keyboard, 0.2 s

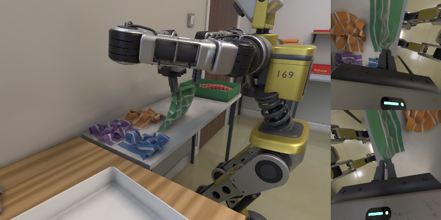R 151 222 982, -13 97 -19, -81 0 58, 9. L 39 222 830, 14 98 17, 77 0 -63, 2. Base. Camera 413, 0 35 94, 100 -1 0

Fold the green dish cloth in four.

R> d13 r18 w21 x4 L> d12 r18 w17 q1 x2
